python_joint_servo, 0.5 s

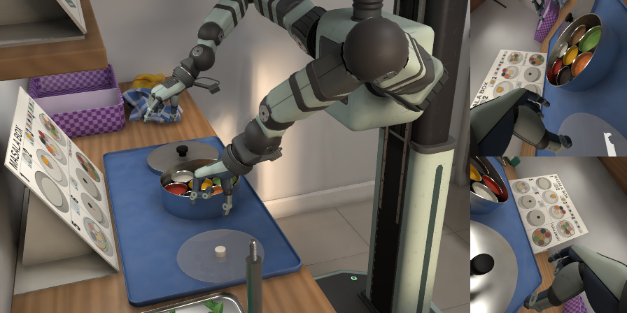R joints 149 69 14 129 16 26 -80, 490 -282 110, 33 -6 -94, 87 39 28, 48, tips 12 -2 104, 13 80 105, 5 36 62, -8 34 56. L joints 128 41 34 128 18 23 -72, 471 138 78, 23 10 -97, -67 74 -8, 42, tips 13 -2 104, 13 -77 105, 5 -36 62, -8 -34 55. Torso joints 642. Base. Camera 690 1056 655, -26 -86 -44, -95 31 -4
right.servo_j([2.592, 1.208, 0.248, 2.251, 0.277, 0.449, -1.388])
right.gripper.move(0.048)
right.move_thumb(0.012, -0.002, 0.104)
right.move_index(0.013, 0.080, 0.105)
right.move_middle(0.005, 0.036, 0.062)
right.move_ring(-0.008, 0.034, 0.056)
left.servo_j([2.238, 0.708, 0.592, 2.230, 0.312, 0.403, -1.257])
left.gripper.move(0.042)
left.move_thumb(0.013, -0.002, 0.104)
left.move_index(0.013, -0.077, 0.105)
left.move_middle(0.005, -0.036, 0.062)
left.move_ring(-0.008, -0.034, 0.055)
torso.move(0.642)
base.move(0.000, 0.000, 0.000)

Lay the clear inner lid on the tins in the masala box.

right.servo_j([2.591, 1.204, 0.250, 2.250, 0.278, 0.448, -1.384])
right.move_thumb(0.012, -0.001, 0.104)
right.move_index(0.012, 0.080, 0.105)
left.servo_j([2.302, 0.927, 0.437, 2.121, 0.220, 0.014, -1.929])
